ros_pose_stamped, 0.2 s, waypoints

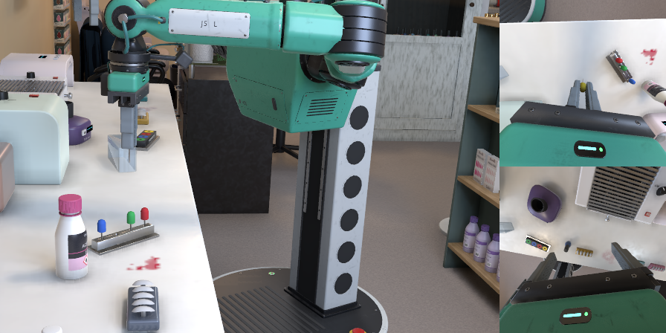R 471 -333 1060, 0 0 -100, 0 -100 0, 110. L 641 356 917, 0 1 -100, 58 82 1, 12. Base. Camera 1091 1423 1218, -53 -80 -28, -84 54 5
right_pose: {position: {x: 0.4713, y: -0.3334, z: 1.0602}, orientation: {x: -1.000, y: 0.000, z: 0.001, w: 0.000}}
right_gripper: {position: 0.1100}
left_pose: {position: {x: 0.6409, y: 0.3556, z: 0.9171}, orientation: {x: 0.303, y: 0.953, z: 0.004, w: 0.001}}
left_gripper: {position: 0.0118}
base: {forward: 0.0000, left: 0.0000, turn_left: 0.000}

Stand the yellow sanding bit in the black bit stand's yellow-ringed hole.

right_pose: {position: {x: 0.4715, y: -0.3341, z: 1.0600}, orientation: {x: -1.000, y: 0.000, z: 0.001, w: 0.000}}
left_pose: {position: {x: 0.6087, y: 0.3049, z: 0.9171}, orientation: {x: 0.381, y: 0.924, z: 0.001, w: -0.005}}
left_gripper: {position: 0.0074}
base: {forward: 0.0003, left: 0.0003, turn_left: 0.000}
